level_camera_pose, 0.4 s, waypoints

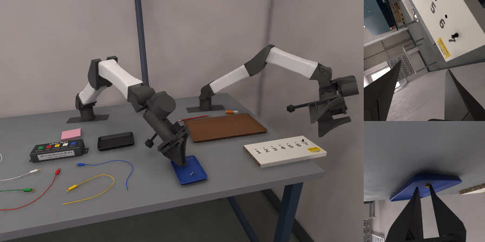R -21 450 616, 62 72 -31, 50 -5 86, 18. L 463 390 711, -34 38 -86, 59 80 12, 75. Camera 469, -2 44 90, 100 4 0
R495612404562572469550495586018 L616597428466538414559580512075

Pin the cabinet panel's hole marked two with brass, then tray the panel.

R495612404561573469551494586018 L616597428466538414559580512062
